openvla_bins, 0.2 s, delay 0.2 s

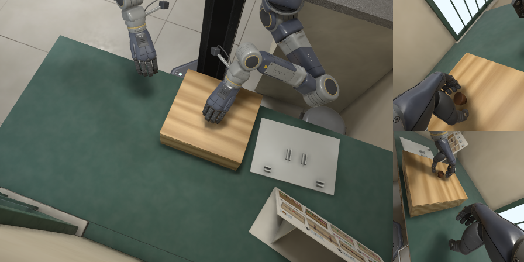R -163 -237 1098, -6 35 93, 34 89 -31, 49, tips 15 15 125, 21 79 126, 4 79 126, -12 79 122, -28 81 110. L 61 -78 1097, -7 36 93, 63 -71 32, 52, tips 15 -13 124, 21 -80 125, 4 -81 125, -13 -81 122, -27 -83 110. Base. Camera 1130, 7 -36 -93

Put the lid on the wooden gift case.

128 128 128 128 128 128 131 128 128 128 128 128 128 128 128 128 128 128 128 128 128 128 130 122 111 128 128 128 148 128 130 128 128 127 128 128 126 128 128 127 128 128 127 128 128 128 128
